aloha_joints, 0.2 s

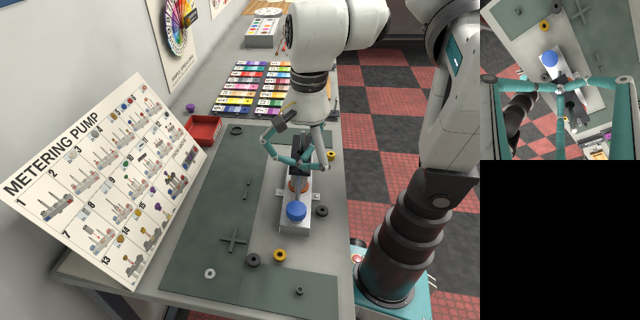R joints 135 1 -103 128 119 -58 164, 302 144 122, 0 0 -100, 64 -77 0, 15, tips 0 -12 167, 12 8 168, -12 8 168. Torso joints 306. Base. Camera 236 583 550, 31 -68 -66, -93 -36 -7
[2.356, 0.018, -1.793, 2.239, 2.080, -1.018, 2.867, 0.08, 0.000, -0.012, 0.167, 0.012, 0.008, 0.168, -0.012, 0.008, 0.168, 0.306, 0.000, 0.000, 0.000]

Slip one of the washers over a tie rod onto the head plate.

[2.357, 0.018, -1.792, 2.238, 2.082, -1.019, 2.866, 0.11, 0.000, -0.015, 0.167, 0.014, 0.009, 0.168, -0.014, 0.009, 0.168, 0.306, 0.000, 0.000, 0.000]
